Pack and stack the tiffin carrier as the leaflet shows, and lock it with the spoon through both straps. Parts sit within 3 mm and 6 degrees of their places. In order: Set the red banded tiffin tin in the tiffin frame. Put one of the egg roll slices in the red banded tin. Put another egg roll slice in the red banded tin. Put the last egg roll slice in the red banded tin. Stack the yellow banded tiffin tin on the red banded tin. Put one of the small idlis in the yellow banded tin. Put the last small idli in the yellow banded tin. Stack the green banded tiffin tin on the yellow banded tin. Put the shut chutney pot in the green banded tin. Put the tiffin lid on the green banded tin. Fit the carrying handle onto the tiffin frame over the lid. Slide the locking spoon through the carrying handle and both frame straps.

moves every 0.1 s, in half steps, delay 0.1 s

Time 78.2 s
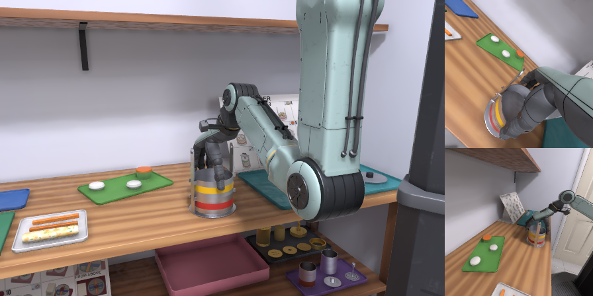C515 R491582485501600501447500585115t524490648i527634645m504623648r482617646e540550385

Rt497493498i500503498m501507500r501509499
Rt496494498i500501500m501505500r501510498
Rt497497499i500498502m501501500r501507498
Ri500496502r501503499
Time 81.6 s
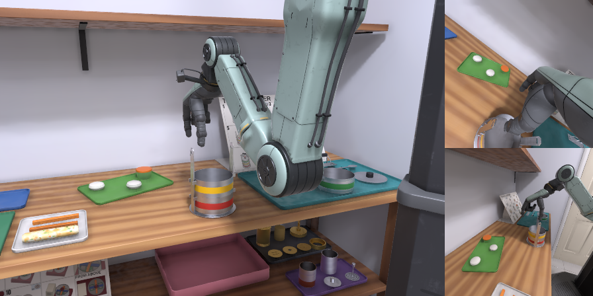C515 R478554496496600501463498593056t520505649i520607650m508552590r487548580e530549406

R420512556501532513500t500511500i500489500
R421532554503530512500t500510500i500495500
R421544549503528512500t500503500i500495500
R422550547502528510500t500502500i500496500
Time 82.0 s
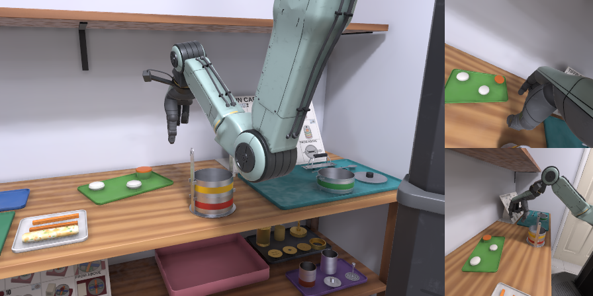C515 R460558509488599503486496599038t520518649i520596650m508552590r487548580e520546417

R422558542502524508500i500497500
R422562540501520506500t500511499i501489499m500500497r499500498
R426562536497516503500t500501500i500499500m500501500r499500500
R433560531495512502500t500505499i500495499m500500499
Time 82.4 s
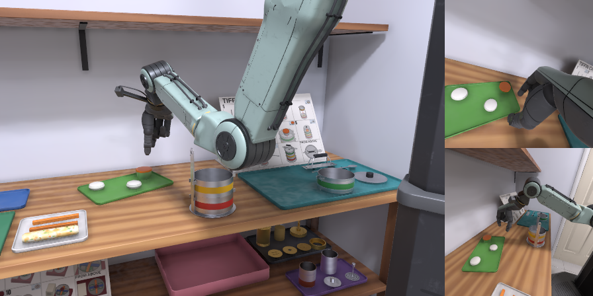C515 R444568517484599504502496600033t520520649i520591650m508552589r487548579e510542423

R445550523496508502500t499497500i499505500m500500502r500500501
R459536516498504501500
R477522508498502501500
R492512502
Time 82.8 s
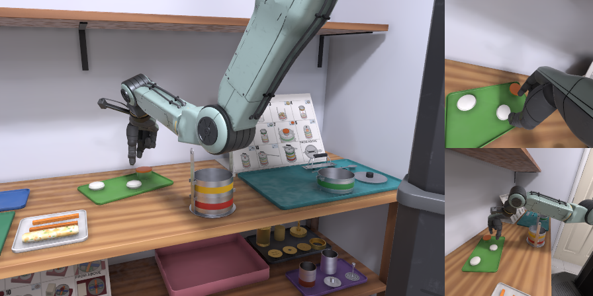C515 R432579523484599502509500600031t520522648i520591649m508552589r486548579e501536429

R500504500
hold
hold
hold
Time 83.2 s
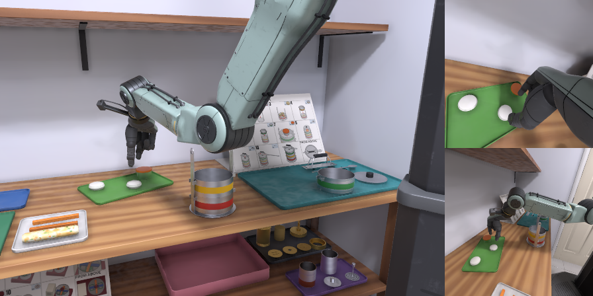C515 R430580523483599501510500600033t519521648i520592650m508552590r486548579e500535430

hold
R500510500e500510500
R500526500e500526500
R500534500e500536500
R500532500e500534500
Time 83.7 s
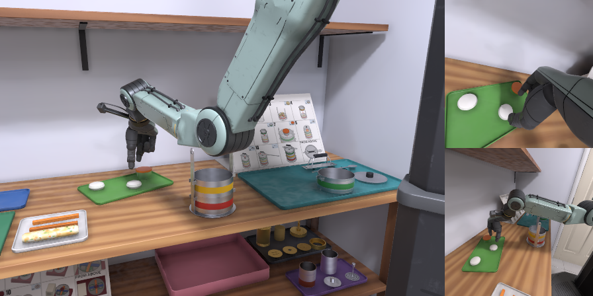C515 R431583523483599501509500600033t519521648i520592650m508552590r486548579e500538430

R500520500e500522500
hold
hold
hold
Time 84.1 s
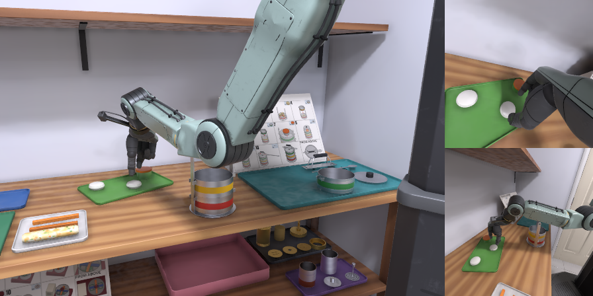C515 R431588523483599501509500600033t519521648i520592650m508552590r486548579e500543430

hold
R500518500
R500536500
R500544500500502500500
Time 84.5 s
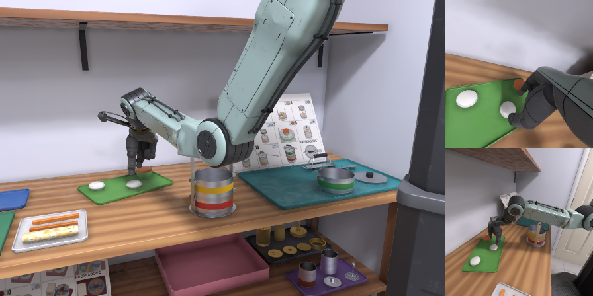C515 R430588523483599501509500600033t519521648i520592650m508552590r486548579e501543430

R500540500
R499532498
R499524498
R502512499
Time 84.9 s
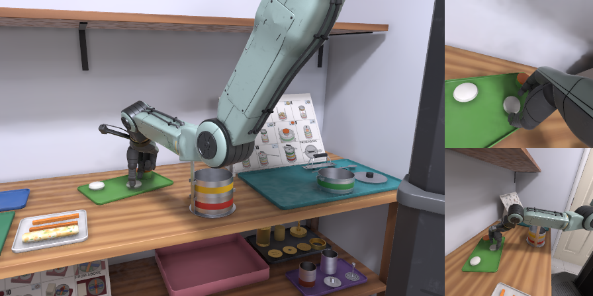C515 R430598523483599501510500599033t519521648i520592650m508552590r486548579e501543430

hold
R500500500
hold
Rt500502500i500499500
Rt500505500i500496500
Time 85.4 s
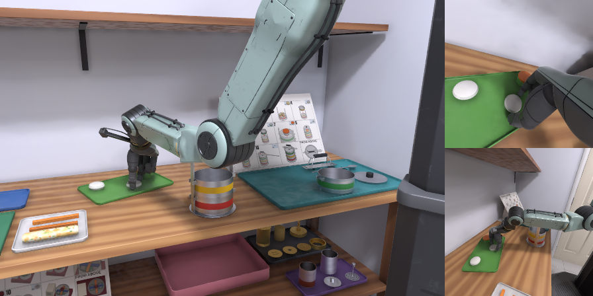C515 R431600523483599501510500599033t519521648i520592650m508552590r486548579e501543429

Ri500492500
Rt500504500i500491500
Rt500503500i500496500
Rt500503500i500500501
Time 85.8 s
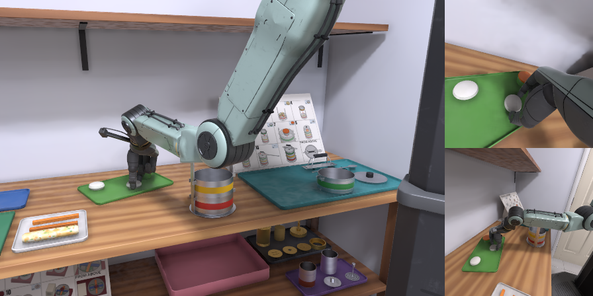C515 R431600523483599501510500599025t519525648i520585650m508552590r486548579e501543429

Rt500502500i500498500m500500499
Rt500503499i500495499m500500496r500500497
Rr500500496
Rt500504499m500500496
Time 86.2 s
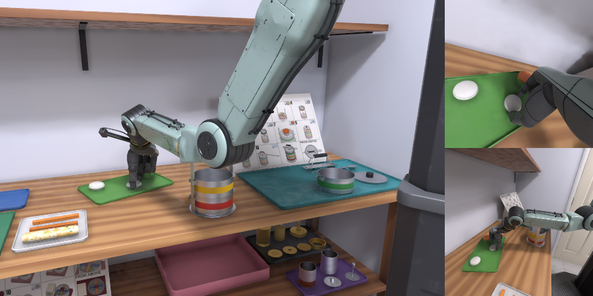C515 R431600523483599501510500599023t519526648i520585650m508552587r486548578e501543429

Rm500500496r500501497
Rt500505500i500496500r500501497
Ri501495500m500500497
Rm500500498r500501498
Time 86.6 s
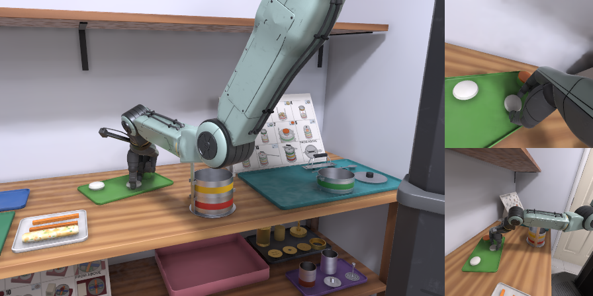C515 R431600523483599501510500599023t519527648i520584650m508552583r486549574e501543429

Rt501506499m500501498r500501498
hold
hold
R502486499
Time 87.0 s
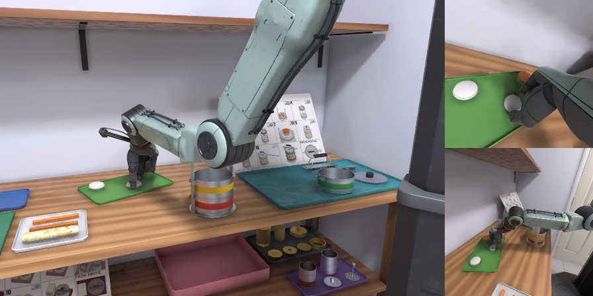C515 R431599523483599501510500599023t520527649i520584650m508553581r486550571e501543429

R508470498
R525454493500498500500
R545444484
R563434475500498500500
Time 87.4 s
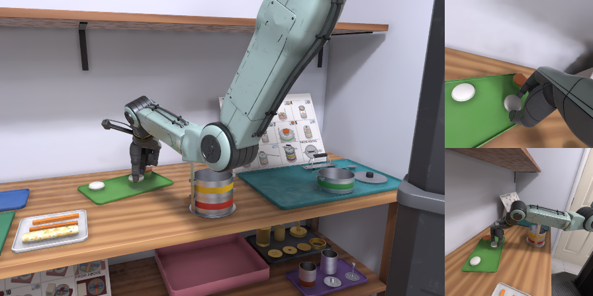C515 R433593523483599502510500600022t520527648i520584650m508553581r486550571e503544428

R572428469500496500500
R575428466499490498500
R573430462497484499500
R573432458497478499500
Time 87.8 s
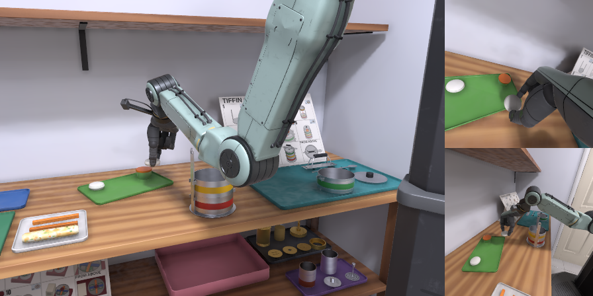C515 R450576515483599501504500600022t520527648i520584650m508553581r486550571e512550422

R574434455499474498500
R574436451499470498500
R574440446497466499500
R576446441497464499500
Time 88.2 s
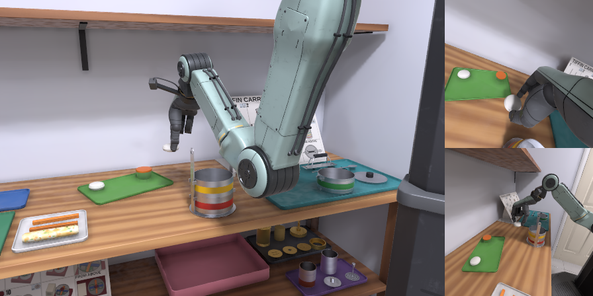C515 R466562504483599498484499599022t520527648i520584650m508553581r486550571e521554416

R575454439497464499500
R574466440497468499500
R570478442497470499500
R552488454497478499500
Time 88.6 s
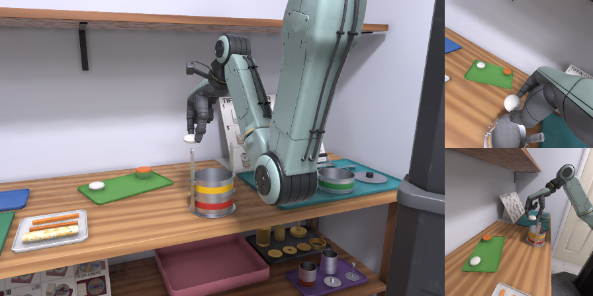C515 R483552491485599494459500591022t520527648i520584650m508553581r486550571e529556411

R531494471497486499500
R515498484499492498500
R506498495499496498500
R504498498
